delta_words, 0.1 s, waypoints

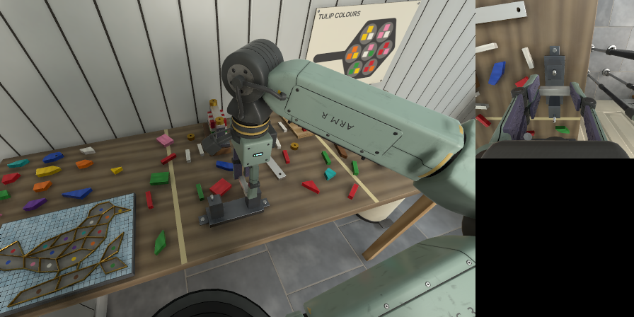R 21 374 303, 0 100 0, 30 0 -95, 49. Base. Camera 487, 0 71 71, 100 0 0

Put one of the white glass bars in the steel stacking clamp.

R down 53 tipaway 0 close 6 B500500500
